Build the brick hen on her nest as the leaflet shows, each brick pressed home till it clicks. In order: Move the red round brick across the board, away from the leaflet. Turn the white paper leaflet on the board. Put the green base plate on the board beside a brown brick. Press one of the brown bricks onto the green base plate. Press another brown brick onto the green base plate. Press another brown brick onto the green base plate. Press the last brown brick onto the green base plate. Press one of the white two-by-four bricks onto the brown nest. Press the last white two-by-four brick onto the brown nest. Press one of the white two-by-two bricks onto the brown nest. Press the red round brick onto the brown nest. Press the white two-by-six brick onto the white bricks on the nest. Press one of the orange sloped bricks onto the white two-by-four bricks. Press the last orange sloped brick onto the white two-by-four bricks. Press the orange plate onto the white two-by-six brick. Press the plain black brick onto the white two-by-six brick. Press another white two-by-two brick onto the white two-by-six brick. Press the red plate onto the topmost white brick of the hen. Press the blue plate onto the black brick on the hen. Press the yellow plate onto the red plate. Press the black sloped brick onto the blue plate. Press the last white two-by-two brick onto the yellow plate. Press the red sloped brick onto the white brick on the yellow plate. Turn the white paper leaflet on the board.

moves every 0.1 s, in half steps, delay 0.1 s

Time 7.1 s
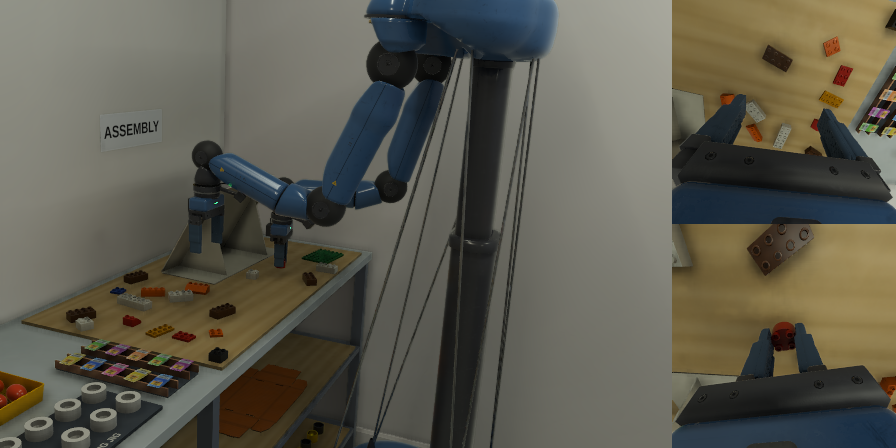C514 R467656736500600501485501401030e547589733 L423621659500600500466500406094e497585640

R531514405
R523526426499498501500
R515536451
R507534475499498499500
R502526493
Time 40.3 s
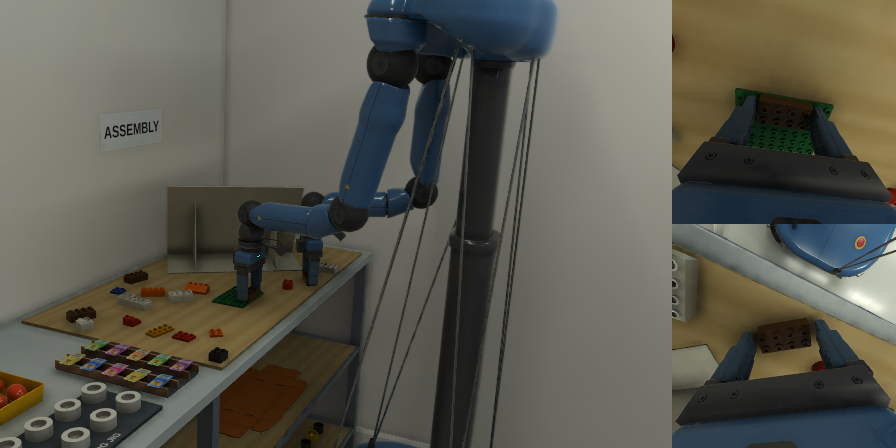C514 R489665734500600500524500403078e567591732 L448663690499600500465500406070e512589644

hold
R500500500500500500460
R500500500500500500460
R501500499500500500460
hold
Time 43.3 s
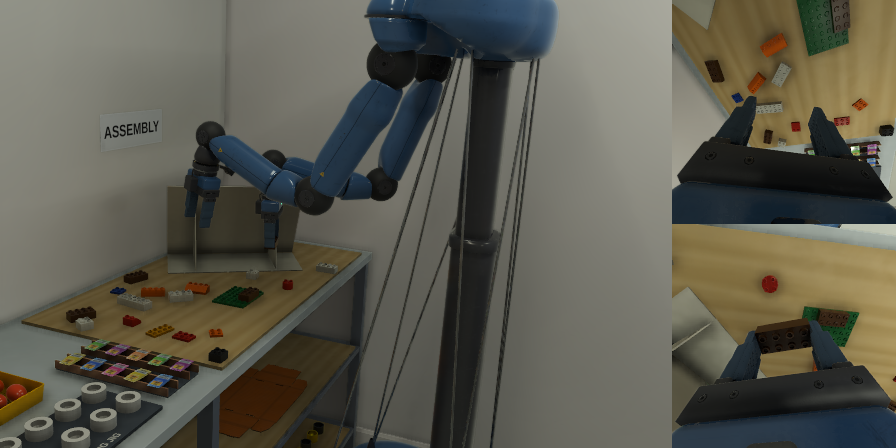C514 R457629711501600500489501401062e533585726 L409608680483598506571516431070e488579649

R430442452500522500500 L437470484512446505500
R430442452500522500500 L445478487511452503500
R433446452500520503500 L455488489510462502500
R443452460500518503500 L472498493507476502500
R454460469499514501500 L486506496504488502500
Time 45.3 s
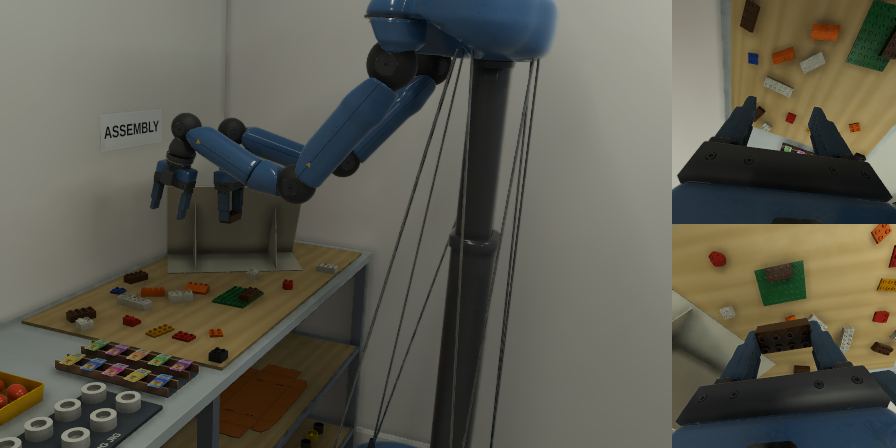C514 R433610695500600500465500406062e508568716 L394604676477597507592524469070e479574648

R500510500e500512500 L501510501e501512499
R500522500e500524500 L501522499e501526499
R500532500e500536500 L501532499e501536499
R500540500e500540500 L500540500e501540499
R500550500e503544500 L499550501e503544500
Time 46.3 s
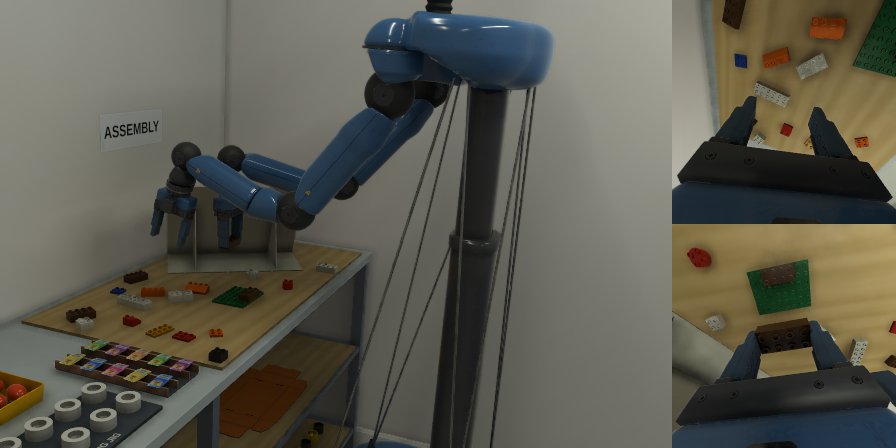C514 R433630695500600500465500406062e508587716 L395624677477597507592524469070e480593648

R500538500e500542500 L500538500e500542500
R500540500e500542500 L500540500e500542500
R500540500e500542500 L501540501e500542500
R501542501e500542500 L501542501e501542499
R501540501e500542500 L500540500e501542499
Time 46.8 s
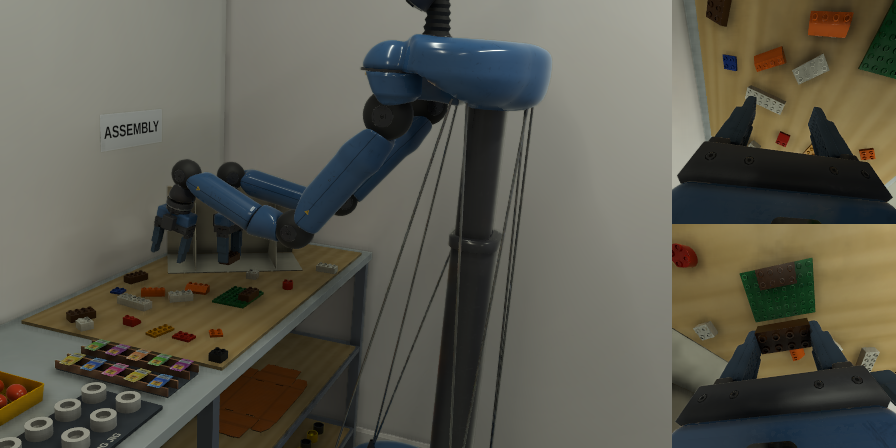C514 R433641695500600500465500406062e508599716 L395636677477597507592524469070e480605648

R500540500e500542500 L500540500e501542499
R500540500e500542500 L500540500e501542499
R501540499e500542500 L500540500e501542499
R501538499e500542500 L500538500e500542500
R500532500e499540499 L501532499e500542500
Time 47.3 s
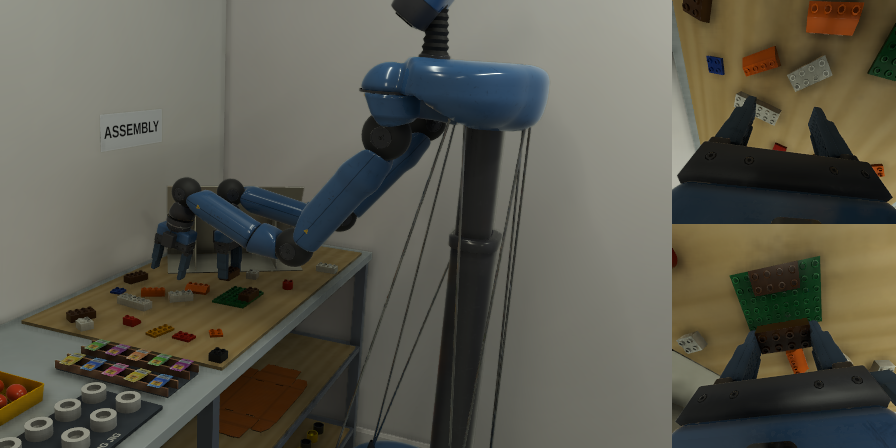C514 R433654695500600500465500406062e508610716 L395648677477597507592524469070e479616648

R500520500e499530499 L500520500e499530501
R500510500 L500508500
hold
R503500500
R503500500
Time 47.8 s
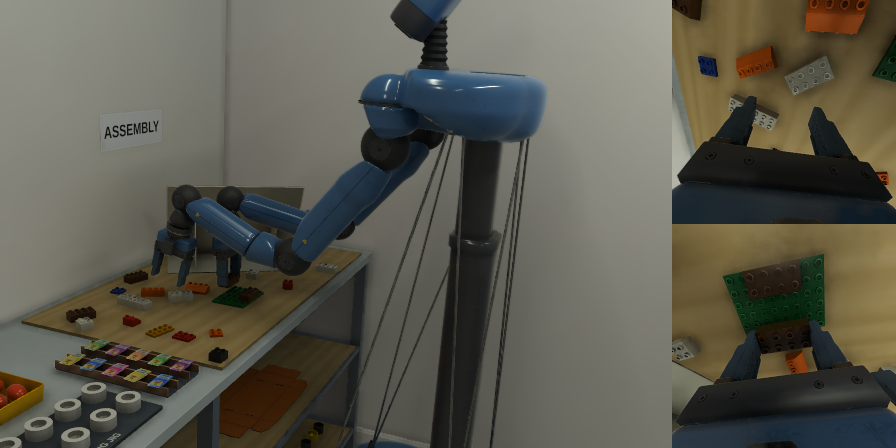C514 R433656695500600500465500406062e508614716 L395650677477597507592524469070e479620648

hold
R500502500
R499512501
R500526503
R500528503
R500520503
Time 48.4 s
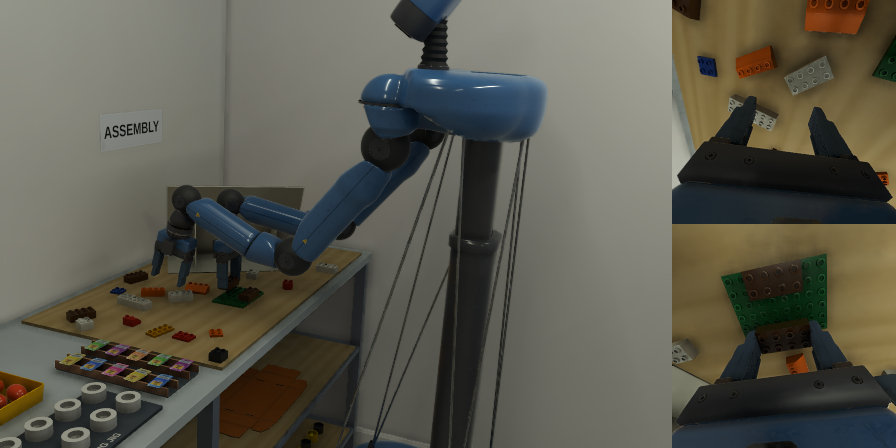C514 R433660695500600500465500406062e509615716 L395650677477597507592524469070e479620648

R500512500
R500506500
R500504500501500501500
R500504500
R501504499
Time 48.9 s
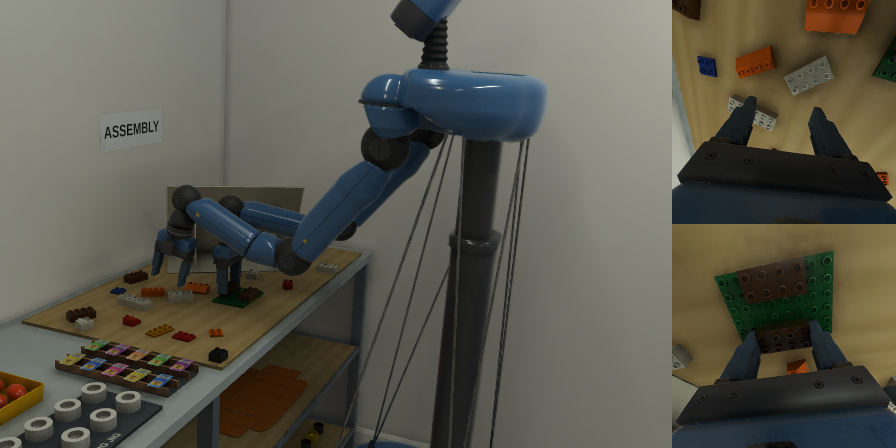C514 R433662696500600500465500406062e509615717 L395650677477597507592524469070e479620648

R500506500
R500512500
R501520501
R501528501500500497500
R503536503502500496500
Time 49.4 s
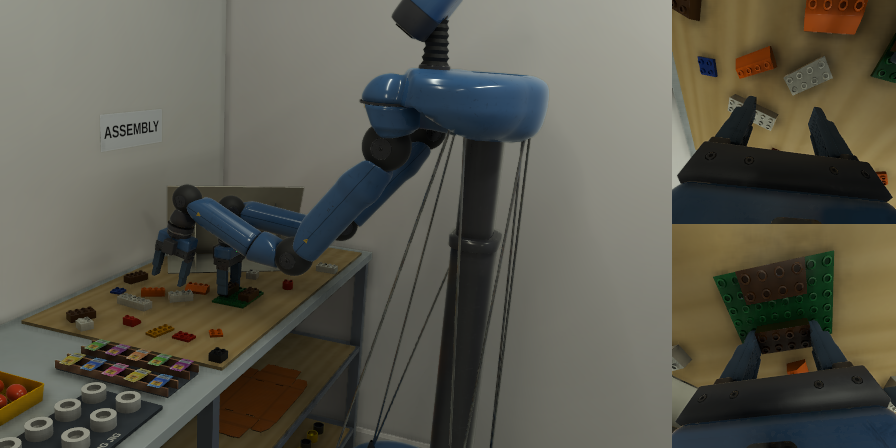C514 R433662696499600500465500406063e509615717 L395650677477597507592524469070e479620648

R503538503
hold
hold
R501520501501500499500
R500502500
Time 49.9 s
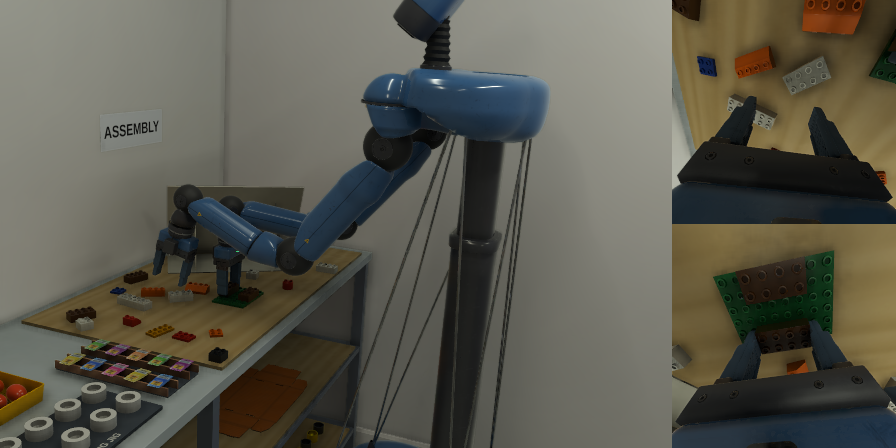C514 R433662696499600500465500406062e509615717 L395650676477597507592524469070e479620648

R500498500500500500500
R499496499
R501494499
hold
hold
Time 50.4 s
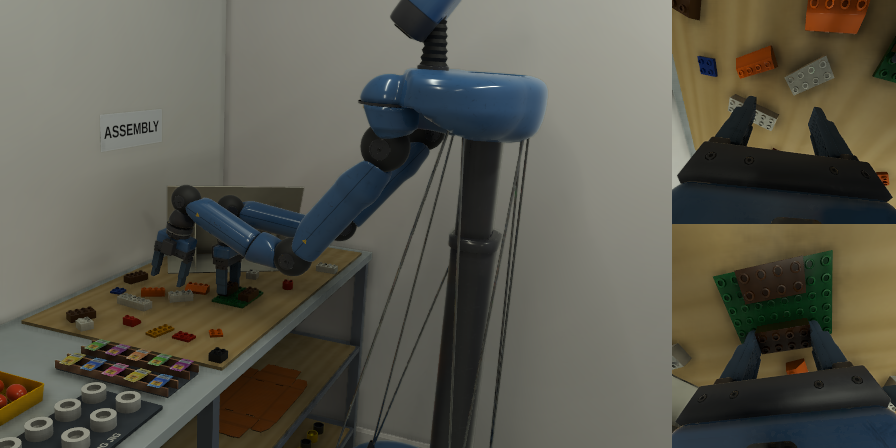C514 R433662695499600500465500406062e509615717 L395650676477597507592524469070e479620648

hold
hold
hold
hold
hold
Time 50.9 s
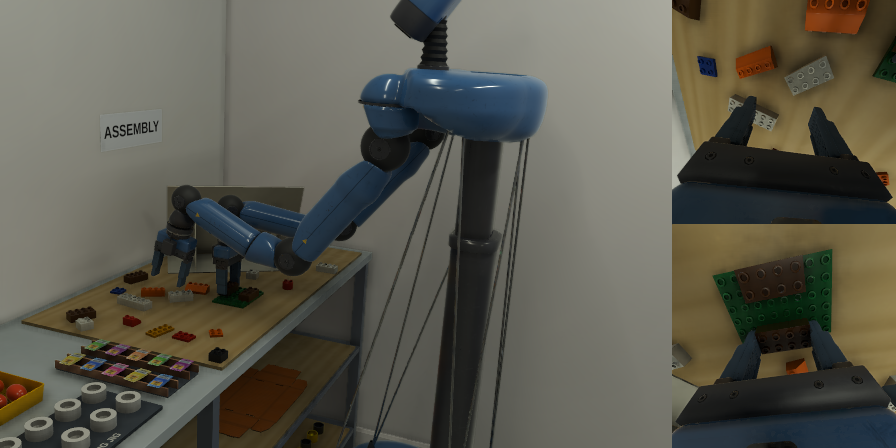C514 R433662695500600500465500406062e509615717 L395650677477597507592524469070e479620648

hold
R500502500
R500504500
R500506500
R501506499
R503512500501500499500
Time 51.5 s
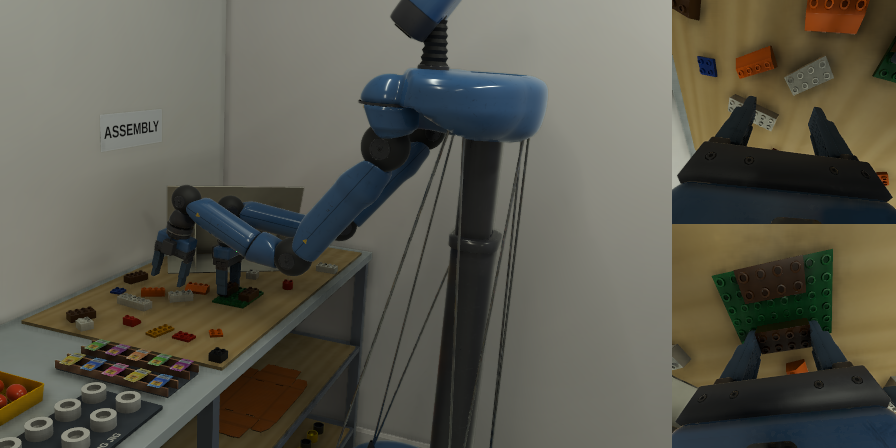C514 R433662695500600500465500406062e509615716 L395650677477597507592524469070e479620648

R503522500
R503530503500500497500
R503536503
R503538503
hold
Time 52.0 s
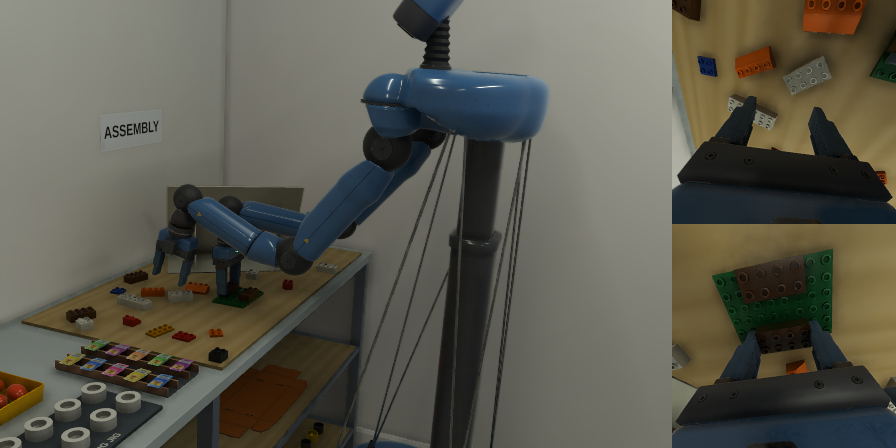C514 R433663695500600500465500406063e509614717 L395650676477597507592524469070e479620648

hold
R501514501
R500504500500500500510
R500500500500500500507
hold
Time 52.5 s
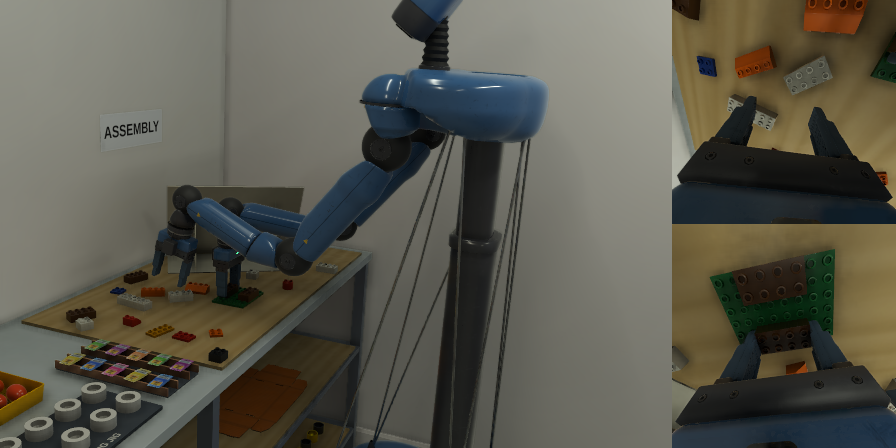C514 R432664695499600500465500406062e509615716 L395650676477597507592524469070e479620648

hold
R501496499 L501498501501500501508
R501486499 L494498508505494503500
R500474500 L485498519510484505500
R500456508500502503500 L471498537518470508500
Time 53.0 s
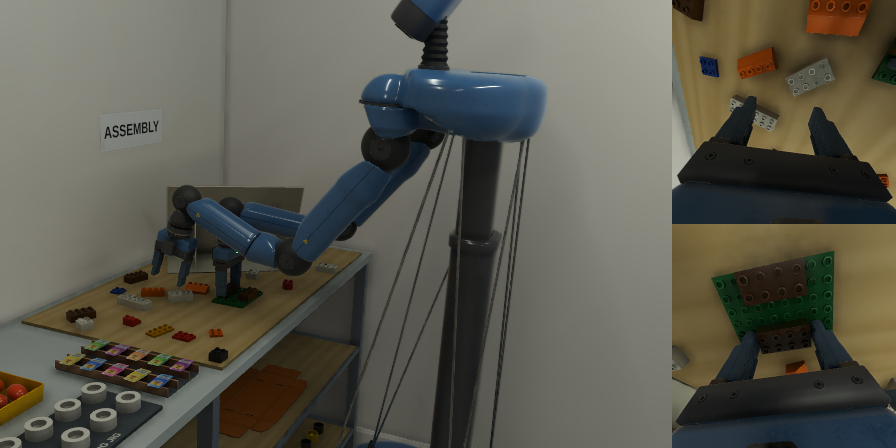C514 R433662695499600500465500406069e509615716 L393650678475596509593526473076e479620648

R500442518498504507500 L459496553528458510500
R502448544498508515500 L454494560535454512500
R502462565497512524500 L452494564538452512500
R503480567496514525500 L450494564541452509500
R501494558495512521500 L450494564544454507500
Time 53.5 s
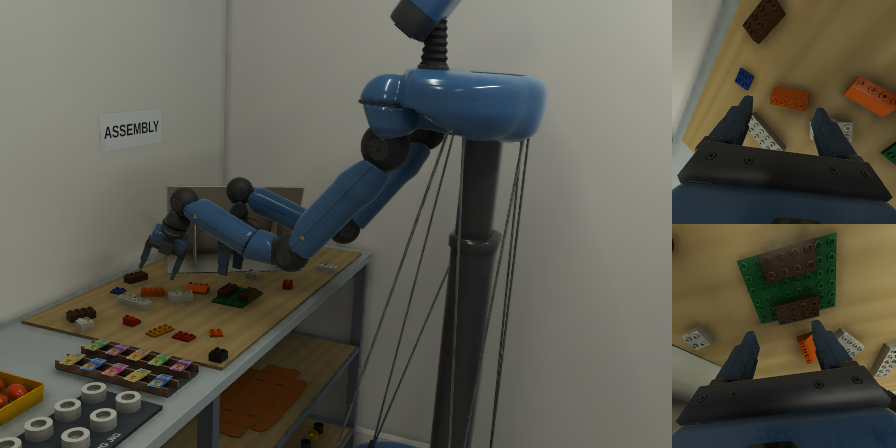C514 R432649706485599498459492409069e515621723 L381649693460589523591536521078e476617652

R502506538496508514500 L450496564544454504500
R500510518498504507500 L450498564545456503500
R500508506 L448500562548458503500
L450502561548462503500
L459508553541468501500
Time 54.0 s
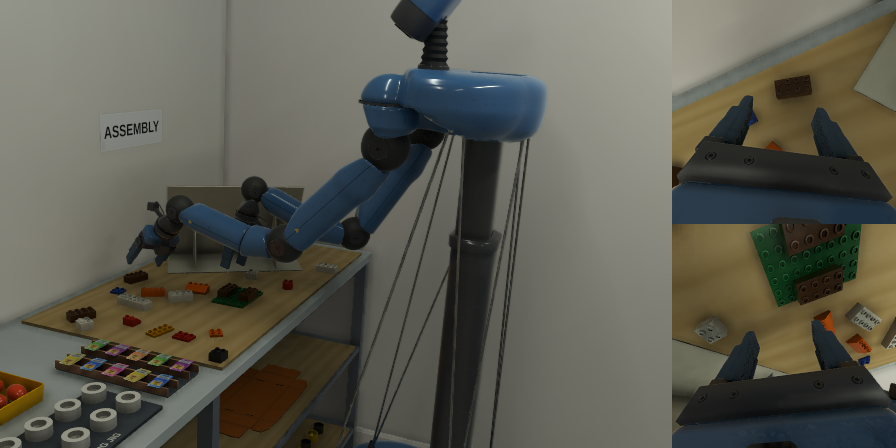C514 R433650713476597497455486412069e520624726 L365649712443572540569515571078e472612656

L468514545535474501500
L480516529524484500500
L491516514513492499500
L496510504
hold
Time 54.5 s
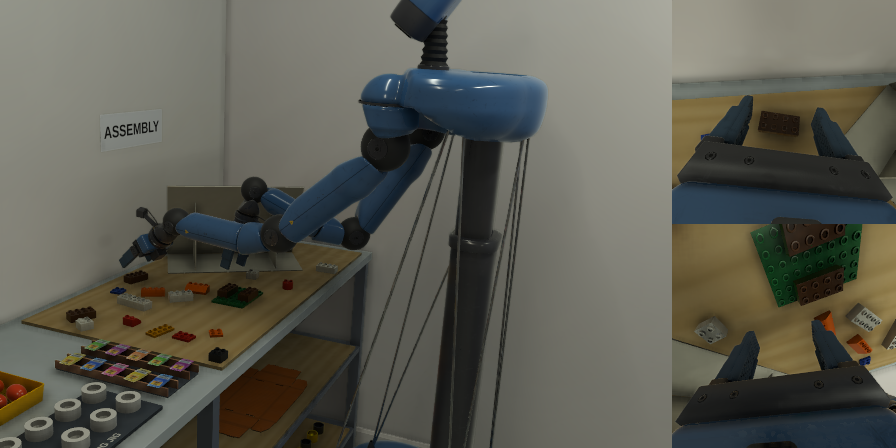C514 R433650713476597497455486412069e520624726 L360652719438564544558500582078e469608659

hold
hold
L500516500
L499532499500502500500
L499536499
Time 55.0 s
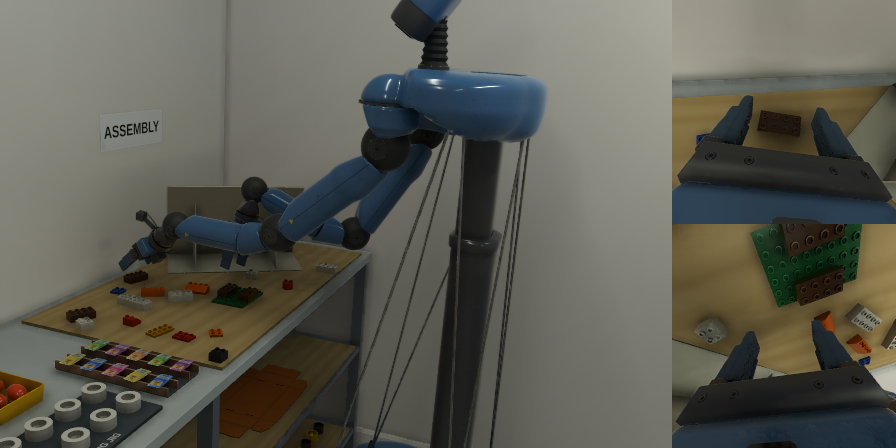C514 R433650713476597497455486412069e520624726 L360656719438564545558500581078e469608659

L500534500
L501526501
L501516501
L501508499
hold
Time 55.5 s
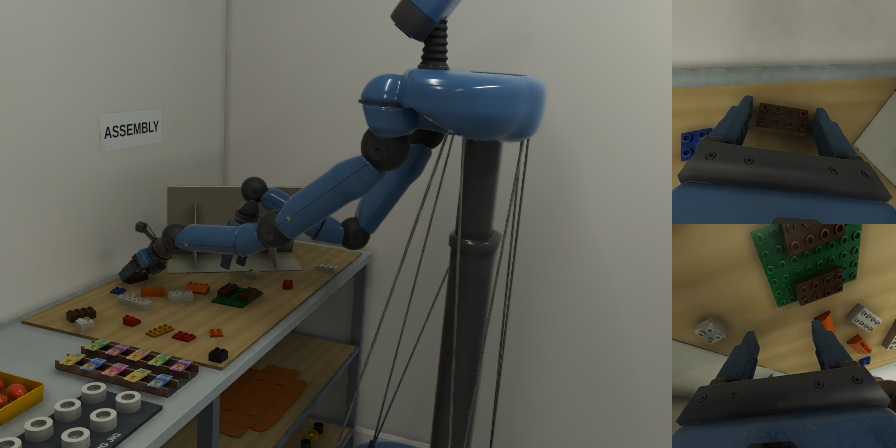C514 R433650713476597497455486412069e520624726 L360662719438564545559500581078e467606660

hold
L500498500500500500460
L500498500500500500460
L500498500500500500460
L500500500500500500460
L500500500500500500460
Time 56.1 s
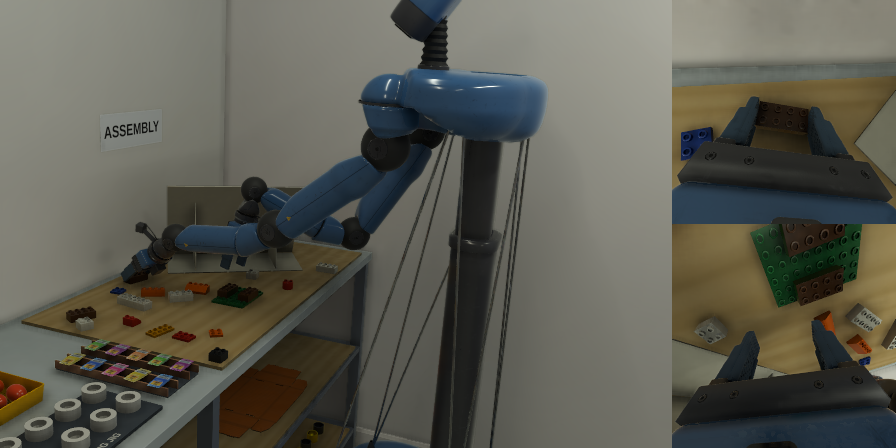C514 R433650713476597497455486412069e520624726 L360662718438564545559500581063e467606660

L500500500500500500490
L500500500500500500490
L500500500500500500490
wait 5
R499496499 L500484500
R500492497500500503500 L504468502
R500492497 L511454509503500503500
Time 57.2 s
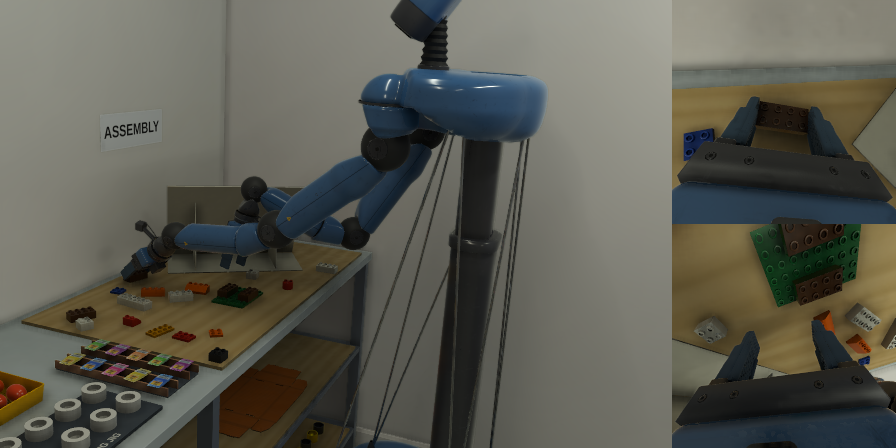C514 R432650713475597497455486412069e520624726 L360659719438564545559500581062e468607659

R500494497 L517448517507500505500
R500496497500498500500 L517462517507500505500
L512482513
L507494507
L503498503501500501500
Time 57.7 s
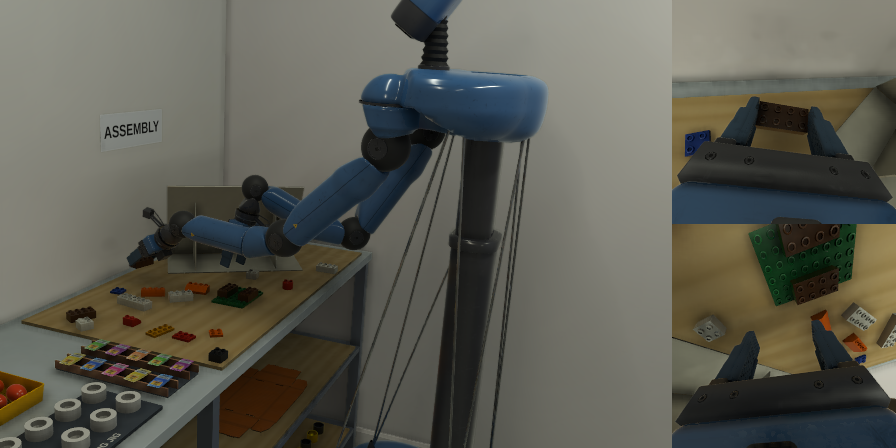C514 R432649712475597496456485411069e520624725 L364651722436561547559498581062e473612659

L500500500
hold
hold
hold
B500503500
B500513500
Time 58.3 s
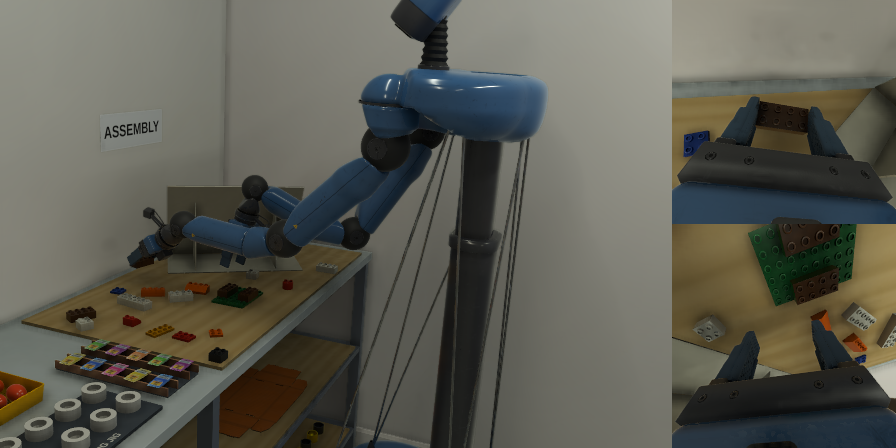C514 R432649712475597496456485411069e519624725 L363651722436560548559499581062e473612659

B500527499
B500540499
B501548499
B501552499
B501551498
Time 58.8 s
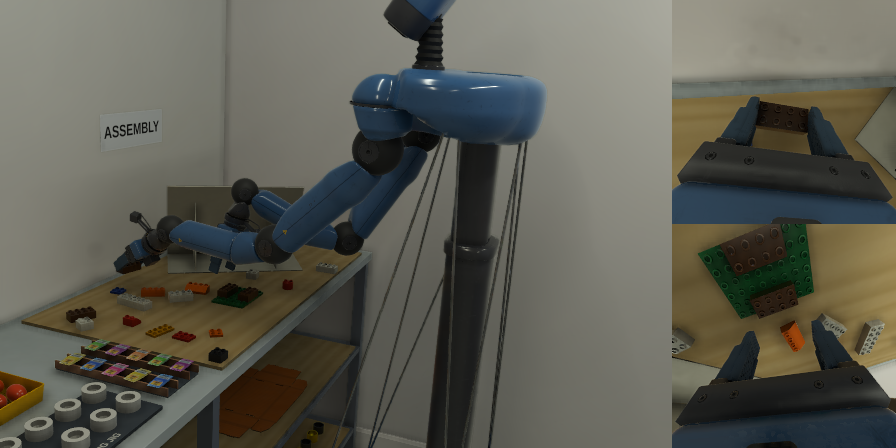C514 R423649689475597497456486412069e512624705 L355651699436560548559498581062e465612639

B501546498
B501537499
B500525499
B500512500
hold
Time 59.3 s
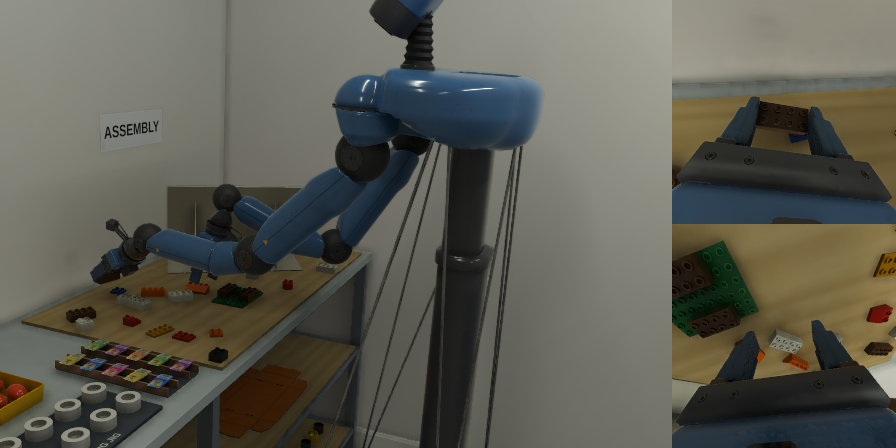C514 R418649675475597497455486412069e506624688 L349651685436560549559498580062e458612622

hold
hold
hold
hold
hold
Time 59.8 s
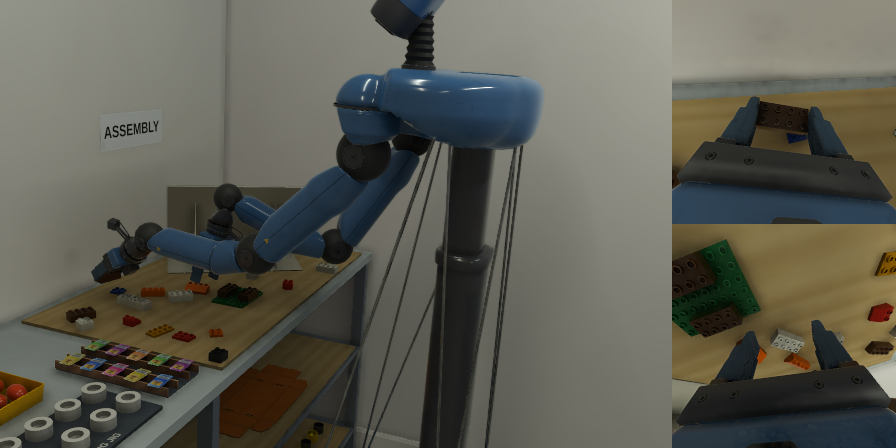C514 R418649676475597497455485412069e506624689 L350651687436560548559499581062e459612623

hold
hold
hold
R499494511500498503500 L517498501496506498500
R497488524503498506500 L536500498493514495500
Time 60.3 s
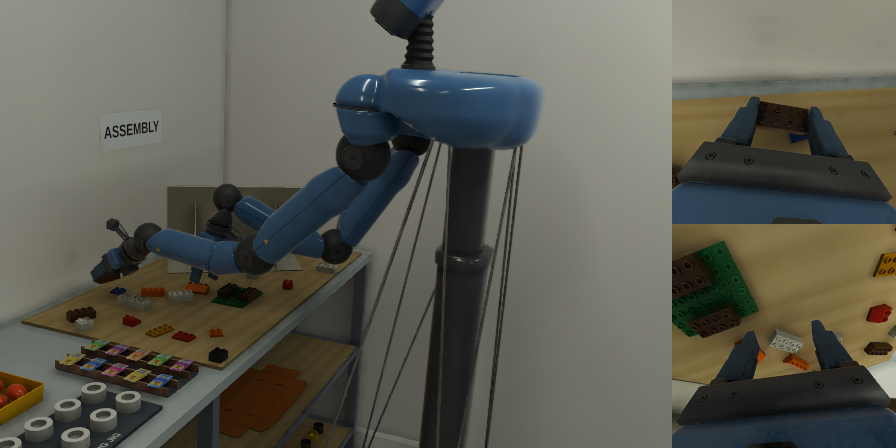C514 R418648677474597496456485411069e506624689 L351651686437561548561499580062e459613622

R496480544505496512500 L565500495489526494500
R494472562508492517500 L590498495485536492500
R493468573509492519500 L605498497484544491500
R491468577509492519500 L609500499486548491500
R492480569508492517500 L609500496489548491500
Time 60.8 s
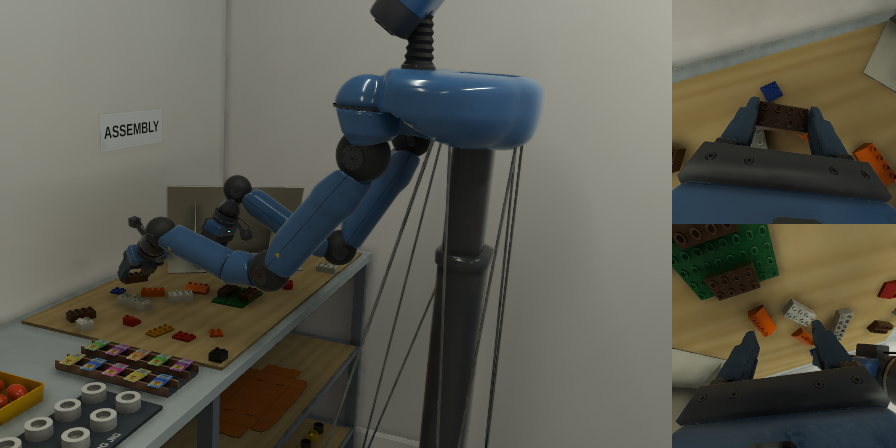C514 R416641694460592500464485408069e509626695 L375651686460571558584503554062e469622617

R493492552508494515500 L609500496491548492500
R495502531505498509500 L609502496495550494500
R499508514 L611502495500552494500
R501506504501500501500 L609500493503550495500
R500502500 L609500496507550496500
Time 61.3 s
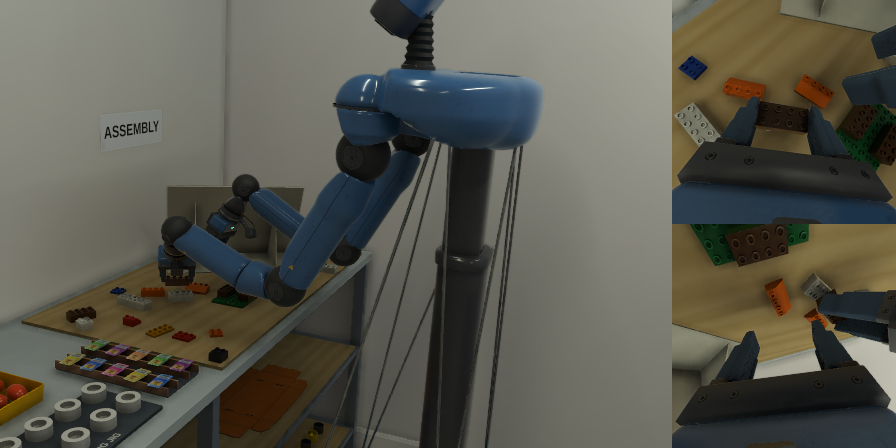C514 R415642702453588503468486406069e513628697 L408651684496574567600500506062e479628612

L611504498510550496500
R500500500 L606506496513546496500
L594506497514540498500
L578506497514534498500
L555504499511524498500
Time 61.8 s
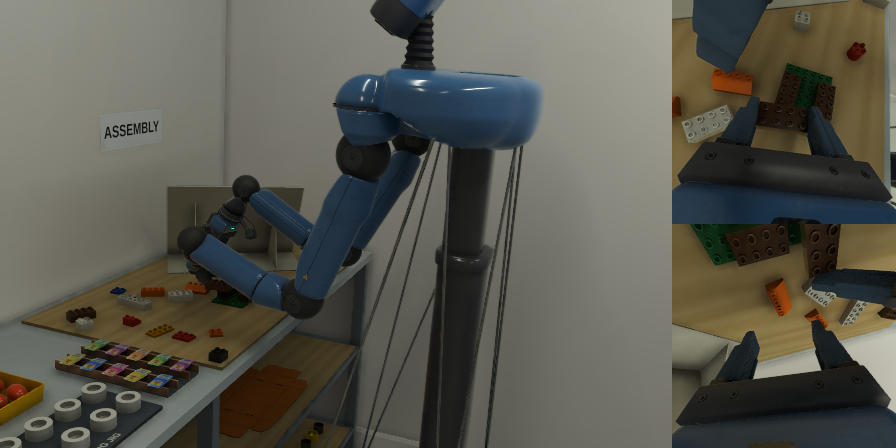C514 R415642702453588503468486406069e513628697 L433653684523566572595500469062e489632607

L531504499507514499500
L514502501
hold
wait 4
L499500499
R497498500
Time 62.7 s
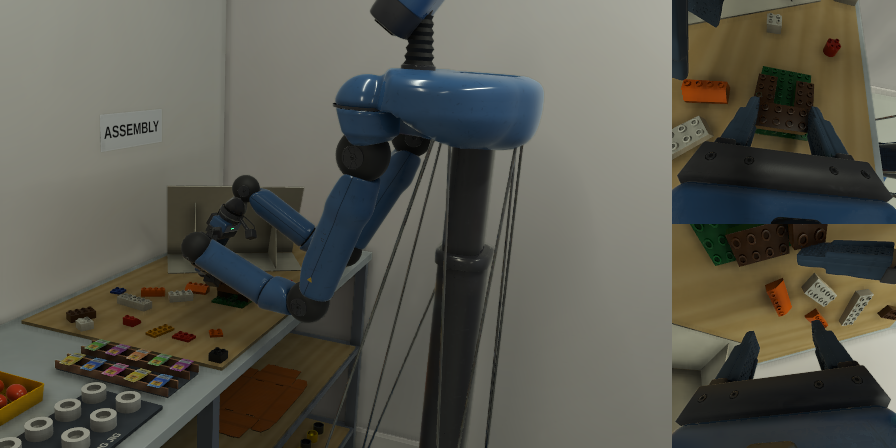C514 R415642702453588503468486406069e513628697 L436653684526564572594500466062e490633606

hold
R500500500
hold
L500500500500502500500
L500504497
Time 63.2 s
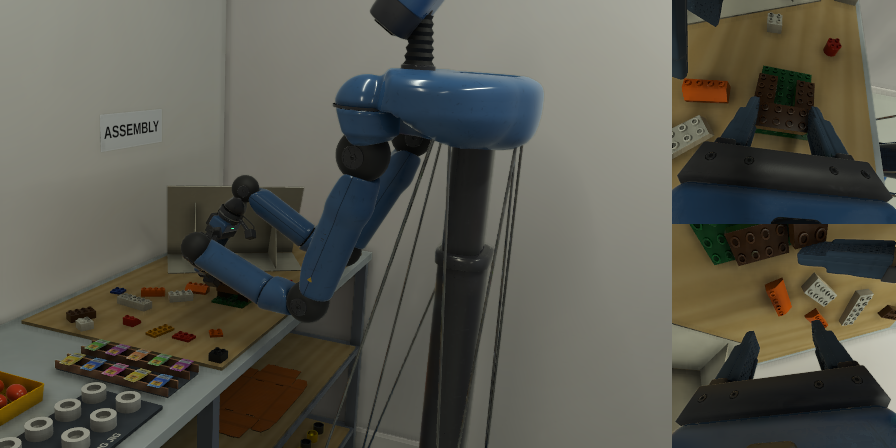C514 R415642702453588503468486406069e512628697 L436653684527564572594500465062e490633607

L502506493
L503510495
L501512499
L500516500
L501518501
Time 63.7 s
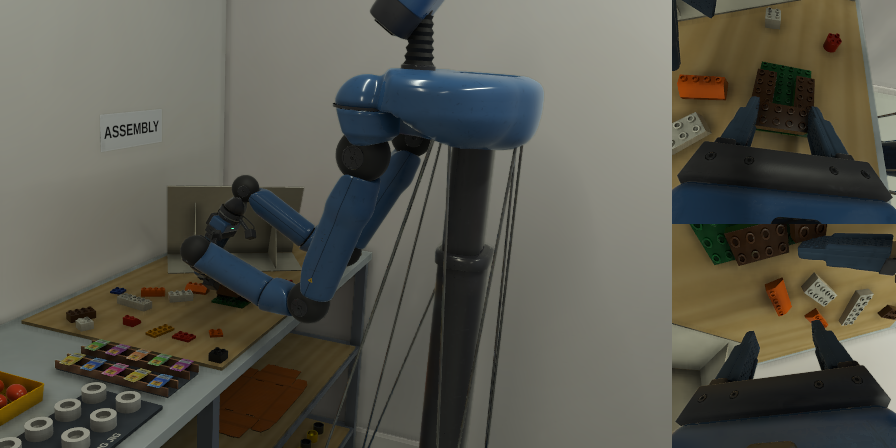C514 R415642702453588503468486406069e512628697 L436656683527564572594500465062e491633606

L501516501
L501512501
L501508501
L500504500
L500504500
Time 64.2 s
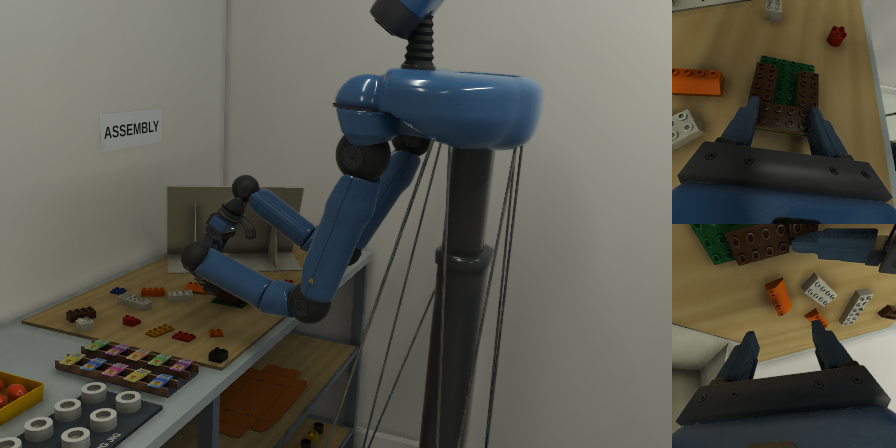C514 R415642702453588503468486406069e512628697 L436659683527564572594500465062e491633606

L500506500
L501512499497500500500
L500520497494500500500
R500500500 L500528497492500500500
L500534494
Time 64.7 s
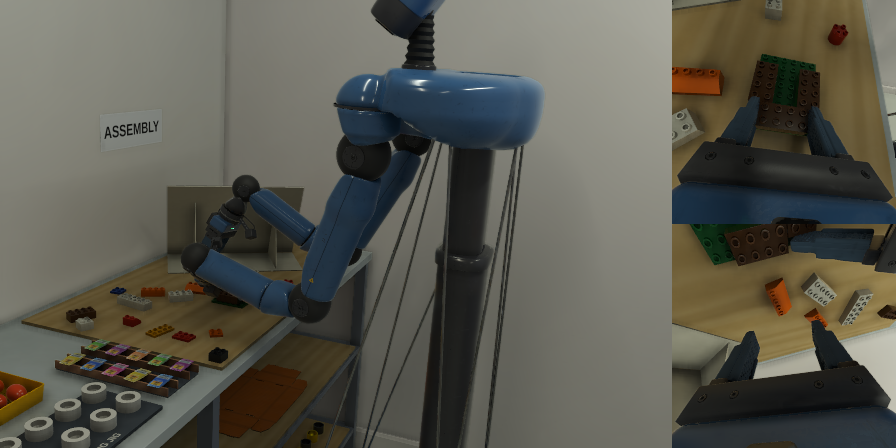C514 R415641702453588503468486406069e512628697 L436660683527564572594500465062e491633606

hold
L502530496492500500500
hold
hold
L501514499496500498500
L500502500500500500510
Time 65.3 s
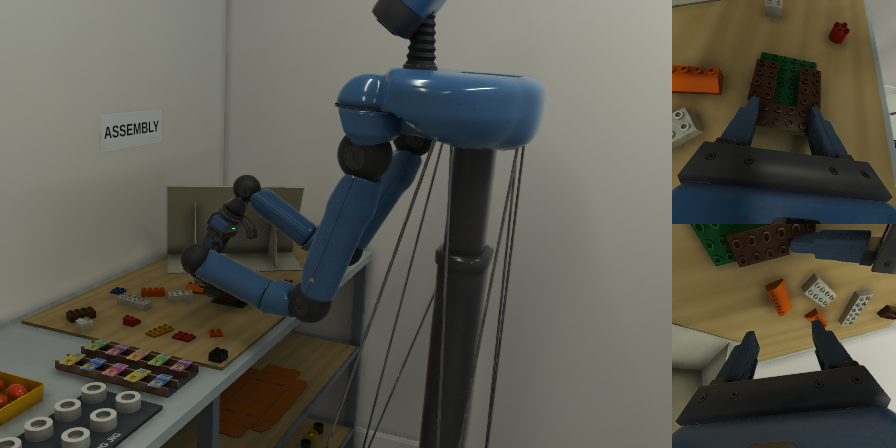C514 R416641702453588503468486406069e513628697 L436661683527565572594500465062e491633606

L500500500500502500507
hold
L503500500
hold
hold
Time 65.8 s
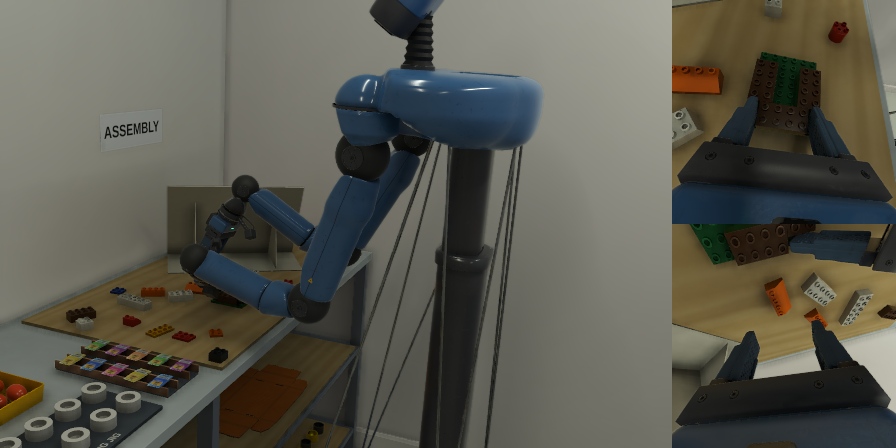C514 R415641702453588503468486406069e512628697 L436661683528564571593500464069e491633606

L499496501
L500484500
L499470499500498500500
L486460494497496500500
L470456487493492498508
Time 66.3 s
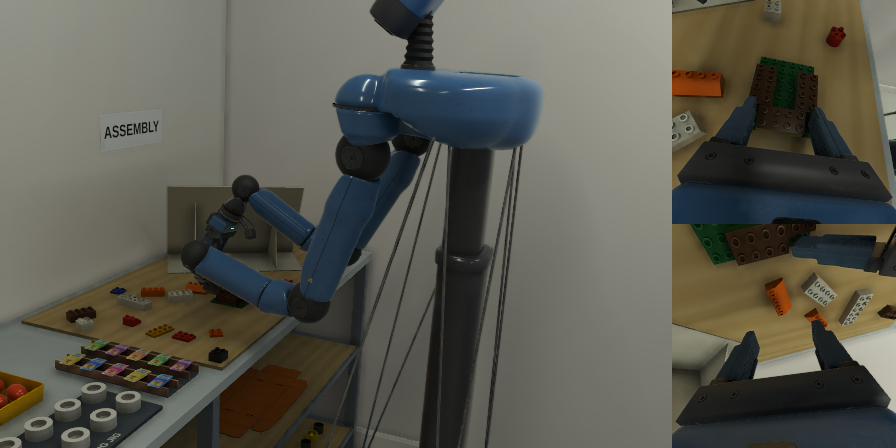C514 R415642702453588503468486406069e512628697 L435655683526565571594500465069e490633606

L439464477486482496500
L416478465482474495500
L403486461480472496500
L402490459482470498500
L402494459483468499500
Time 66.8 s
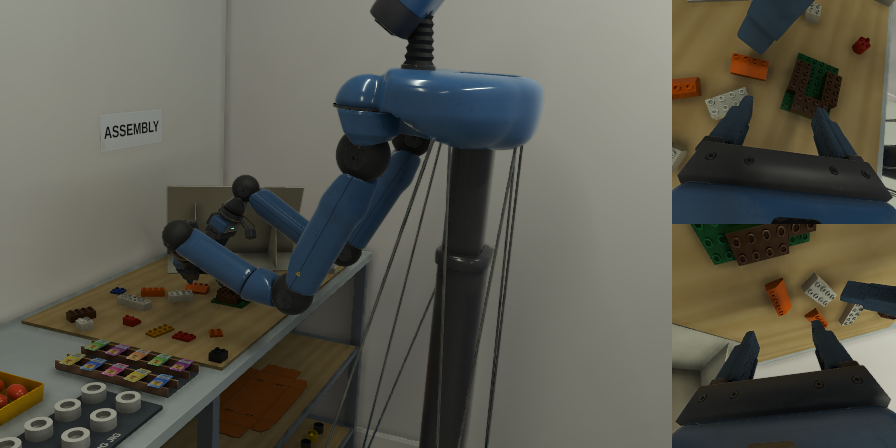C514 R415642702453588503468486406069e512628697 L415649675515574566599493485077e477627609

L400496458483466499500
L402498459483466499500
L402498459484466501500
L402500459487466501500
L402502459489466502500
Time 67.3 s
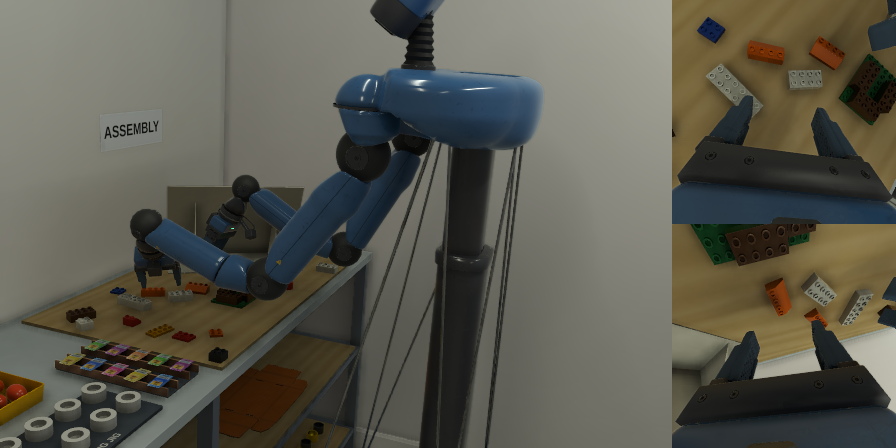C514 R415642702453588503468486406069e512628697 L385648662495584555597491522077e462619609

L402504459490464504500
L402504459491464505500
L402506459494464505500
L403508461494466505500
L417512467495470507500
